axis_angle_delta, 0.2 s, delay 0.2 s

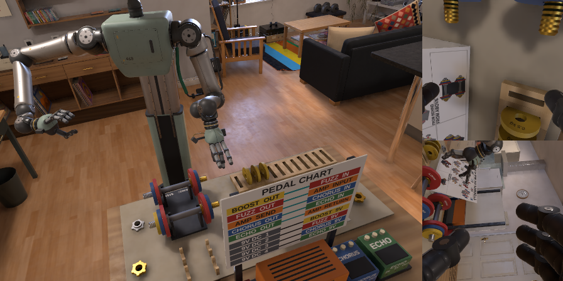R 440 -276 370, 18 98 4, -1 -4 100, 45, tips 0 -32 145, 23 31 146, 0 31 146, -23 31 147. L 527 336 197, 40 13 -91, -85 -30 -42, 103, tips 0 61 145, 23 -101 131, 0 -60 146, -23 -102 129. Base. Camera 1453 372 980, -81 -5 -59, -1 100 -8

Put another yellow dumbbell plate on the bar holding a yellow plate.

right position: 0.0 0.0 0.0; gripper: 4.6; thumb: 0.0 0.0 0.0; index: 0.0 0.0 0.0; middle: 0.0 0.0 0.0
left position: -4.2 8.4 -4.6; rotation: -0.29 0.96 -0.02 9.2; gripper: 10.3; thumb: 0.0 0.0 0.0; index: 0.0 -0.2 -0.2; middle: 0.0 0.0 0.0; ring: 0.0 0.0 0.1
base: 0.0 0.0 0.0
